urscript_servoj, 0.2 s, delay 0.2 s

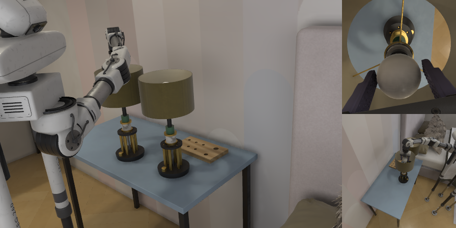R joints -65 108 -89 42 101 -103 -42, 277 670 395, -1 1 -100, -50 -87 -1, 68. Torso joints 674. Base. Camera 658 -878 802, -9 93 -35, 99 7 -8
servoj([-1.1316, 1.8793, -1.5461, 0.7254, 1.7680, -1.8002, -0.7319])
rq_move(97)
set_torso([0.674])
set_base([0.000, 0.000, 0.0000])

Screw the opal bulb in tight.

servoj([-1.1315, 1.8782, -1.5453, 0.7258, 1.7669, -1.8002, -0.7316])
rq_move(115)
set_base([0.000, 0.000, 0.0001])
